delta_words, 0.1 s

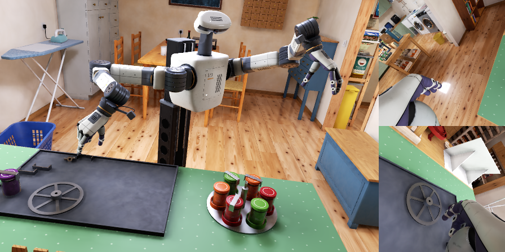R -321 534 912, -21 97 15, -57 0 -82, 53, tips 15 0 125, 15 93 125, 6 43 74, -10 40 66, -21 39 59. L 522 269 1040, 0 100 0, -75 0 66, 96, tips 15 12 123, 21 -106 124, 4 -106 125, -13 -107 122, -28 -104 102. Base. Camera 684, 4 42 91, 100 -9 0

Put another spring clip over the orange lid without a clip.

R left 33 down 7 away 2 tipaway 2 cw 9 tipleft 3 open 1t500500500i500500499m500500500r500500500l500500500 L right 0 B500500500
